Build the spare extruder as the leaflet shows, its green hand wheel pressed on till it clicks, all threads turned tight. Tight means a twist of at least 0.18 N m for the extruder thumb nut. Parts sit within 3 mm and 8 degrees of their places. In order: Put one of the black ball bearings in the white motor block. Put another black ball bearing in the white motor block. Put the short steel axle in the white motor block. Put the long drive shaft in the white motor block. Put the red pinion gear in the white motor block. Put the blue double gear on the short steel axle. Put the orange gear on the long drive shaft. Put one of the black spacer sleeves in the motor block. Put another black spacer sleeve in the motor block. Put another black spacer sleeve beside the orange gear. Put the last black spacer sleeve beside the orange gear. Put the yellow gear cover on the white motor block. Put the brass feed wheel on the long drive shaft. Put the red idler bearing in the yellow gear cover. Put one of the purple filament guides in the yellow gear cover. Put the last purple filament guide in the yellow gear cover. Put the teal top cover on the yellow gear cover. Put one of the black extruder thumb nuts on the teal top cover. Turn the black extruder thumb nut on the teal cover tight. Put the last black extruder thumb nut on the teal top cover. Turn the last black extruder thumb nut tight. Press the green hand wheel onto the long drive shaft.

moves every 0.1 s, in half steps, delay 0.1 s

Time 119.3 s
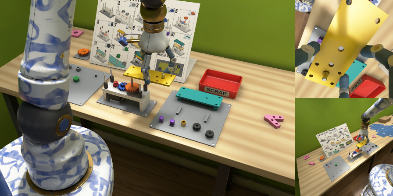C538 R496639458500600500542500591067t500451646i532519646m467520646e458532401

R392498522
R411502518
R432504515
R461512509
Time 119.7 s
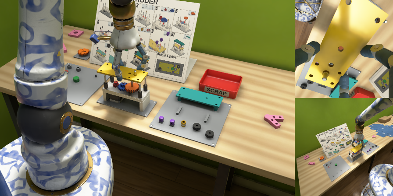C538 R476638462501600500542500591067t500451646i532519646m467520646e450530399

R486516504501498502500
R500516500
R502510499
hold
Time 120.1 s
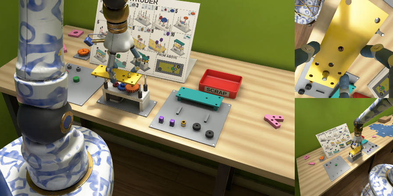C538 R473641463500600500541500591067t500451646i532519646m467520646e450531400

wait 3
Ri498489498
hold
hold
R501500502
R505500504
R507500508
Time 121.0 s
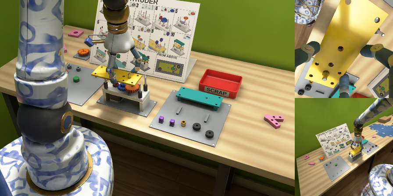C538 R473642463500600501541500591067t500451646i532518646m468520646e450531400

R508500509500502500500
R508500509
R507500508
R509500507
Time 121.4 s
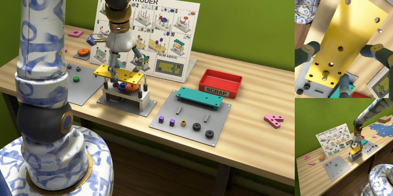C538 R474642465500600500542500591067t500451646i532518646m468520646e451531402

R509500507
R507500508499502498500
R507500508
R507500508
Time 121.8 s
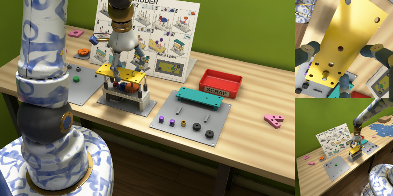C538 R476642466500600500542500591067t500451646i532518646m468520646e451532403

R507500508
R508500509
R508500509
R507500508502502499500
